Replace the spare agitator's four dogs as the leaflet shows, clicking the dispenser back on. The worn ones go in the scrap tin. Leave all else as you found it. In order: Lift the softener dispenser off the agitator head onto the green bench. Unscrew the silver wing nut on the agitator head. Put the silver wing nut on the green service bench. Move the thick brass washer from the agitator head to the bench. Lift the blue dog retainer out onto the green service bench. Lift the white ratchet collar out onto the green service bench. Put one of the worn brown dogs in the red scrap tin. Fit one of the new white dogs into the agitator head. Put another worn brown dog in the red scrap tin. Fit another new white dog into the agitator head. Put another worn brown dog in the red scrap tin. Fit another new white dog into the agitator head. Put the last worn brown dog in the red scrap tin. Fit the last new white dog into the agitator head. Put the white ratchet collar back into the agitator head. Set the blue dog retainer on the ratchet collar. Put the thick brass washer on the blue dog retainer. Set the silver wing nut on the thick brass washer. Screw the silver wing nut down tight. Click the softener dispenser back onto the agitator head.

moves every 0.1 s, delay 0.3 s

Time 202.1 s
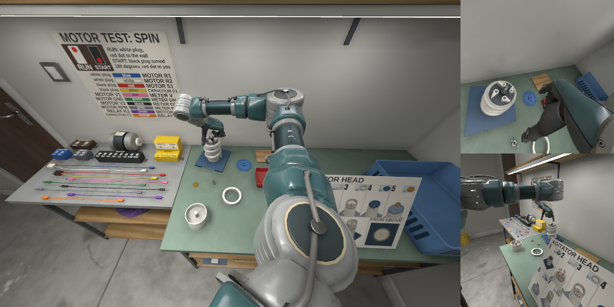C545 R484615384500600500583500556068t515490624i515603624m506544574r490541566l479539560e544555346 E445545

R517539463500494500500
R517539463500494501500
R517539463500494500500e509505497
R516539464500494500500e502504499
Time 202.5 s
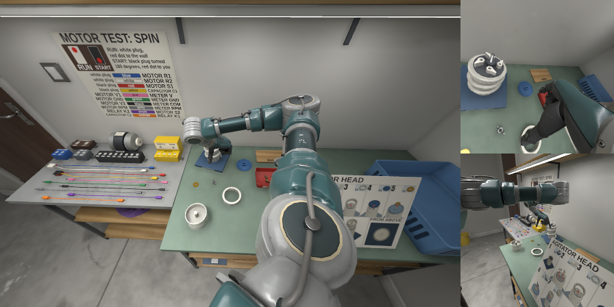C545 R492629367500600500577500564071t515489623i515605624m506544574r490541566l479539560e551559344 E445545

R515539466500494500500
R514538468499494500500
R511534476499496500500
R506529487
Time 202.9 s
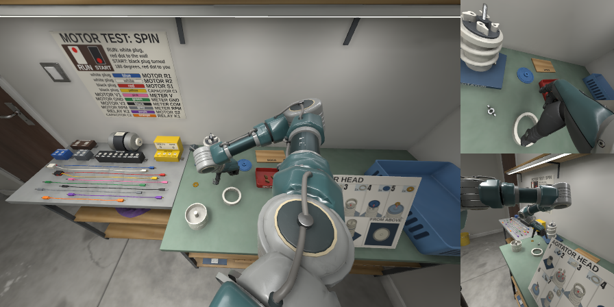C545 R498645353500600501571500571070t515489623i515605624m506544574r490541566l479539560e552561343 E445545

R502519496
R500508499
hold
hold
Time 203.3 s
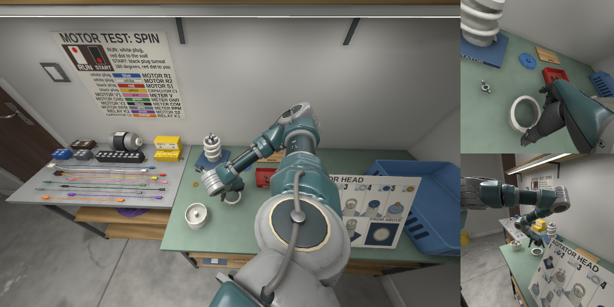C545 R502658345500600500568500574070t515489623i515605624m506544574r490541566l479539560e550565344 E445545

hold
Ri501500500m500500506r500499502
Rt500499500i503501500m499504523r499498516l501498506
Ri505501500m498526544r498512541l500502529
Ri505502500m498551544r497543553l497527546
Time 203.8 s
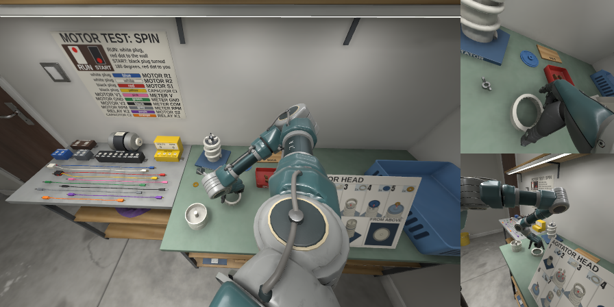C545 R502660345500600500568500574070t515489623i515604624m506543575r490540566l479539560e549566344 E445545

Rm499558527r498568538l493556538
Rm500535507r499550515l493563513
Rm500518500r500526500l496536499
Rm500506499r500509498l499515495
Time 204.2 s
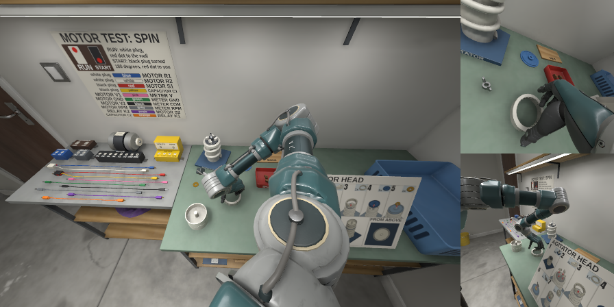C545 R502660345500600500568500574094t515488623i521605624m504588626r487577622l477563607e549566344 E445545

Rr500506499l500505497
hold
hold
hold
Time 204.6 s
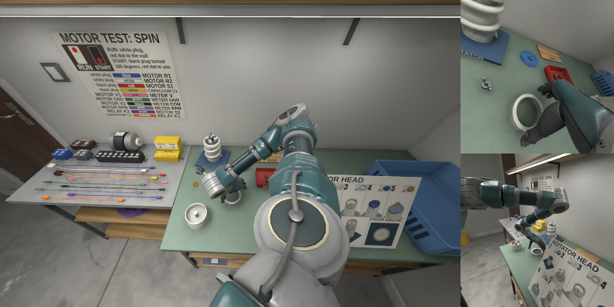C545 R502660345500600500568500574096t515488623i521605624m504606625r487606622l472602604e549566344 E445545

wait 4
R500506498501499500500
R500511498
R500513499
R500512500
R501512499
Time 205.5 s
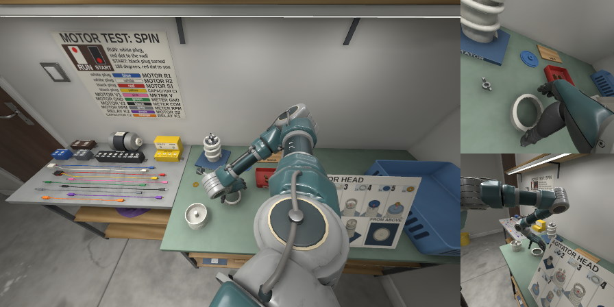C545 R502662345500600500567500574096t515488623i521605624m504606625r487607622l473601604e548567345 E445545

R501510498
R500506499
hold
hold
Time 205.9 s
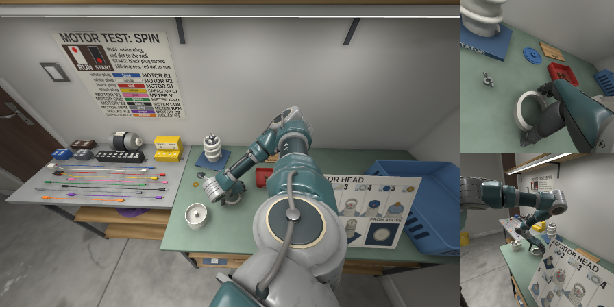C545 R502666345500600500567500574096t515488623i521605624m504606625r487607622l473601604e546568345 E445545

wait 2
Rt500505501i500496501m500498500r500499500l499498501
Rt500511501i500491501m500493500r500493500l500493503
Rt500515501i500486501m500487500r500488500l500495503
Ri500488500m500487500r500488500l500495502
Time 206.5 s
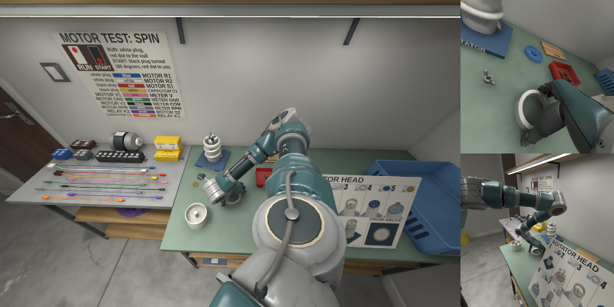C545 R502668345500600500567500574096t515489623i521605625m504606625r487606622l473600604e545569345 E445545

Rt500503501i500499501m500501500r500495500l499502499
Rt500512502i500495502m500500501r500499500
Rt500521502i499490502m500498501
Rt501524501i499486502m500494500
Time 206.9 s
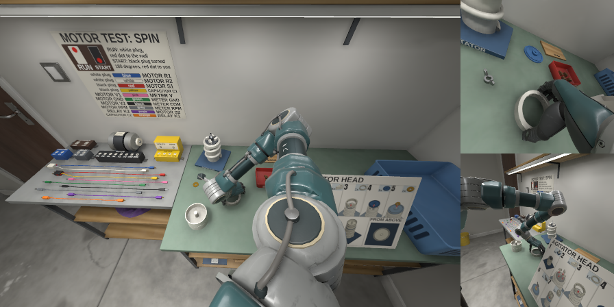C545 R502668345500600500567500574087t515496624i521598625m504598625r488594622l473593608e545569345 E445545

hold
Ri499485502
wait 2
R500489498
R500477499
R499468502500499500500
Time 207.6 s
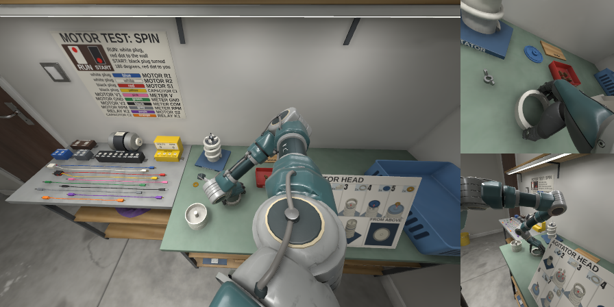C545 R502668345500600500567500574086t515499625i521599625m504599625r487595622l472595607e545569345 E445545

R497465507500498500500
R493461517500494500500
R489459527500491500500
R487457532500490500500
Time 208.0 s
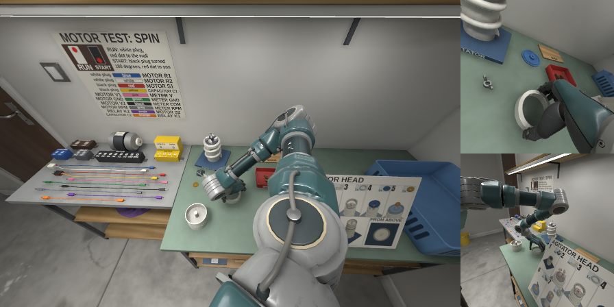C545 R502660345500600500567500575086t515499625i521599625m504599625r487595622l472595607e549566344 E445545

R486457534500490499500
R486457533501489499500
R486457533501489500500
R487457533500489500500
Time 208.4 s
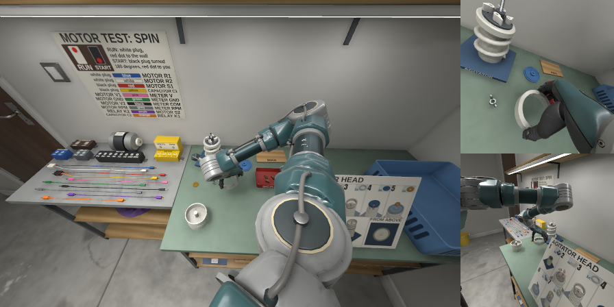C545 R497644356500600500558500581086t515499625i521599625m504599625r487595622l472595607e557561341 E445545

R486457534500489500500
R485459535500489500500
R484463538501488500500
R482474543501486500500e491494505
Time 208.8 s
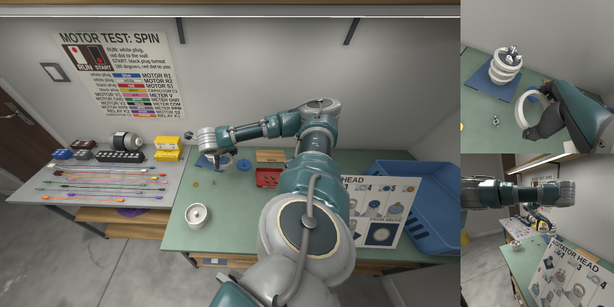C545 R492626370500600500544500590086t515499625i521599625m504599625r487595622l472595607e561558340 E445545

R480486547500484500500
R479495550500484500500
R480503548501485500500
R485515536501488501500
